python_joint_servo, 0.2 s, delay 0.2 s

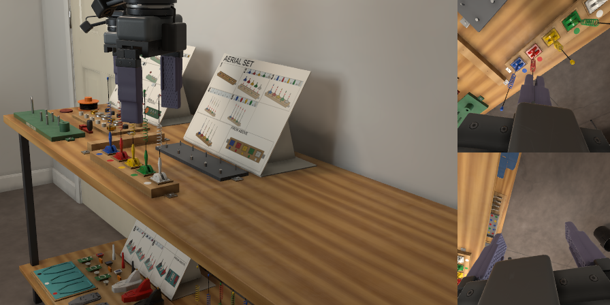R joints 16 0 -3 86 2 -101 1, 522 -226 1099, 0 0 -100, 0 -100 0, 94. L joints -12 80 -64 126 -20 -44 108, 93 343 1018, 0 0 -100, 16 -99 0, 4. Torso joints 742. Base. Camera 928 -904 1268, -38 88 -29, 92 40 2
right.servo_j([0.277, -0.007, -0.053, 1.493, 0.040, -1.770, 0.014])
right.gripper.move(0.094)
left.servo_j([-0.202, 1.389, -1.121, 2.193, -0.342, -0.776, 1.892])
left.gripper.move(0.004)
torso.move(0.742)
base.move(0.000, 0.000, 0.000)

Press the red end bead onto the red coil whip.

right.servo_j([0.277, -0.007, -0.053, 1.495, 0.040, -1.772, 0.014])
left.servo_j([-0.204, 1.398, -1.120, 2.204, -0.339, -0.779, 1.896])
left.gripper.move(0.000)
